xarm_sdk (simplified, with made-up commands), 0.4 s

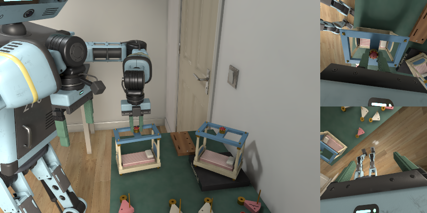R 362 -203 1160, 0 -1 -100, 0 -100 1, 110. L 407 122 987, 0 1 -100, 91 41 0, 24. Base. Camera 707 -703 1496, -22 88 -43, 97 24 1
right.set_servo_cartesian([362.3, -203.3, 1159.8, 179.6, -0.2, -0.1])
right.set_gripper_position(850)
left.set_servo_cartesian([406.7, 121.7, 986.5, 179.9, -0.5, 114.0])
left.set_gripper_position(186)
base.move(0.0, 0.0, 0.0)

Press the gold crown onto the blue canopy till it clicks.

right.set_servo_cartesian([362.3, -203.0, 1159.7, 179.6, -0.2, -0.1])
left.set_servo_cartesian([406.8, 121.6, 977.6, 179.9, -0.5, 114.0])
left.set_gripper_position(113)
base.move(-0.1, -0.1, 0.0)
